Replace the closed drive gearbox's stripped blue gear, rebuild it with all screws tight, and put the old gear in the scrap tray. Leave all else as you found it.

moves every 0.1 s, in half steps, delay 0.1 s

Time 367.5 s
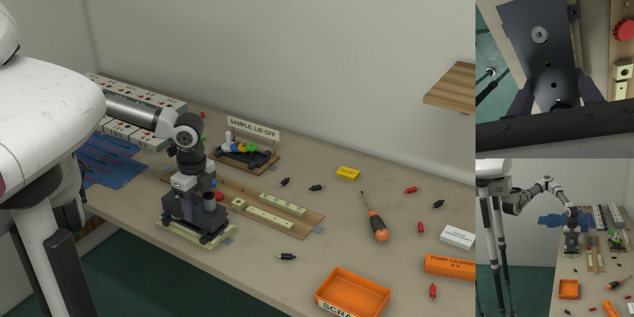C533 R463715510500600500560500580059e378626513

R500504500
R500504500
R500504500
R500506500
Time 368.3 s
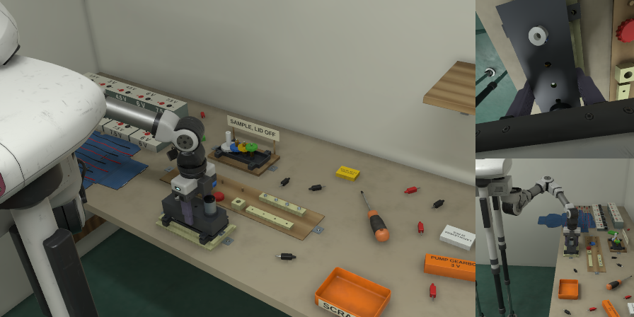C533 R463718510500600500560500580059e378628513

R500510500
R500498500
hold
hold
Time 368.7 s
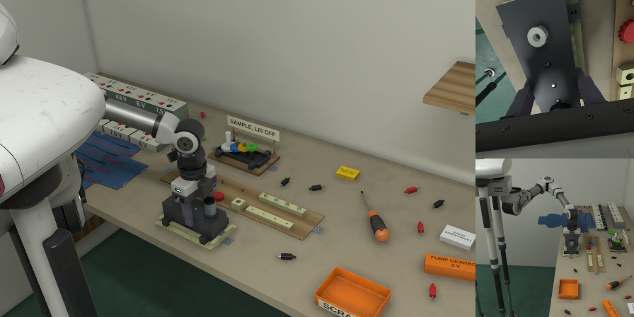C533 R463719510500600500560500580059e378628514

hold
hold
hold
R500500500500500500515
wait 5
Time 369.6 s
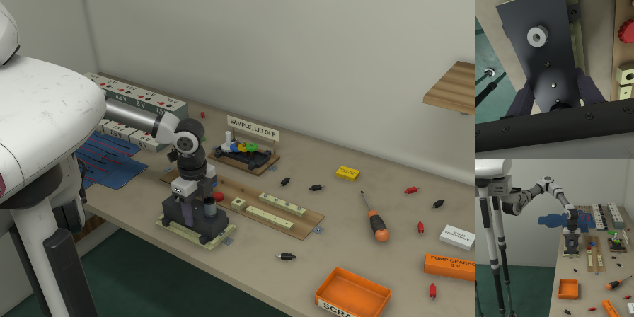C533 R463719510500600500560500580063e378628514

hold
hold
hold
R500488500
R500468500500500500460
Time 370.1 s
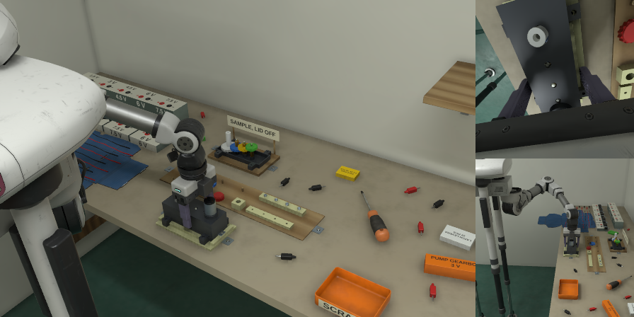C533 R463719510500600500560500580074e378628514

R502446499500498500460
R503430501500496500460
R510420506500492500500
R518416509500488500460e503472492
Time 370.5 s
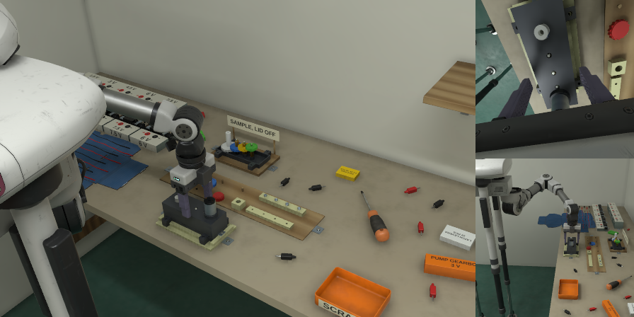C533 R463708510500600500559500581067e377623512

R533434513500472500468e517502507
R549464518500454500500e537510517
R567492528498436501500
R582506536498424501500
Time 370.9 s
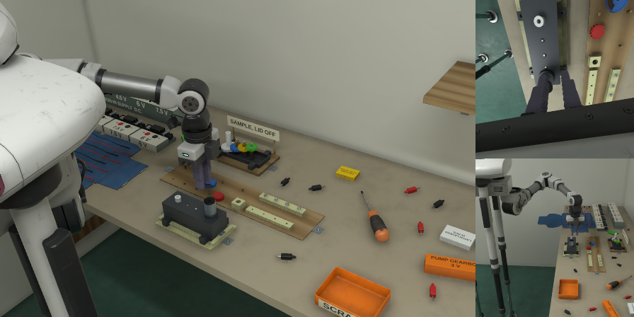C533 R470695513500600500542500591020e380621512

R592526538500418500500
R594546537501416502500
R594558537501414502500
R594562537500416500500
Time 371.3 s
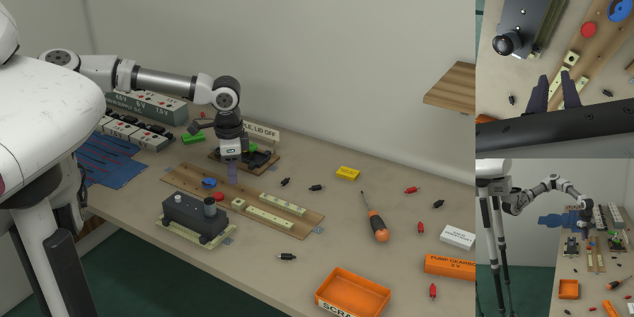C533 R488699520500600500485500599020e400622517

R587560538500420500500
R581556534501426502500
R564544527503442501500
R545530518502460499500
